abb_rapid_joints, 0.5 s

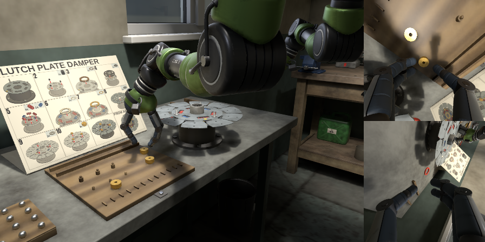R joints 55 5 96 24 -93 -121, 430 -447 158, 50 70 -52, -2 61 79, 26, tips 0 -23 146, 12 21 147, -12 21 147. L joints -26 3 87 -36 -72 -113, 497 89 41, 0 1 -100, 82 58 0, 33, tips 0 26 145, 12 -24 146, -12 -25 146. Torso joints 795. Base. Camera -85 558 347, 64 -70 -32, -74 -67 -1
T_ROB_R: MoveAbsJ [55.0,4.7,96.0,24.0,-93.3,-120.9], vmax, fine, tool0;
T_ROB_R: g_MoveTo 26.0;
T_ROB_R: Set_thumb [0.0,-22.5,145.7];
T_ROB_R: Set_index [11.5,20.6,146.6];
T_ROB_R: Set_middle [-11.5,20.5,146.6];
T_ROB_L: MoveAbsJ [-25.8,2.6,87.5,-36.4,-71.9,-113.2], vmax, fine, tool0;
T_ROB_L: g_MoveTo 33.2;
T_ROB_L: Set_thumb [0.0,25.9,145.2];
T_ROB_L: Set_index [11.5,-24.2,146.0];
T_ROB_L: Set_middle [-11.5,-24.7,146.2];
Set_torso [795.1];
Set_base [0.0,0.0,0.0];

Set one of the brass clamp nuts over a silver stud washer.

T_ROB_R: Set_thumb [0.0,-23.0,145.7];
T_ROB_R: Set_index [11.5,20.5,146.5];
T_ROB_R: Set_middle [-11.5,20.0,146.1];
T_ROB_L: MoveAbsJ [-25.6,3.0,83.5,-37.2,-68.9,-111.1], vmax, fine, tool0;
T_ROB_L: g_MoveTo 33.0;
T_ROB_L: Set_thumb [0.0,26.0,145.1];
T_ROB_L: Set_index [11.5,-23.9,145.4];
T_ROB_L: Set_middle [-11.5,-24.6,145.6];
Set_base [0.0,0.2,0.0];
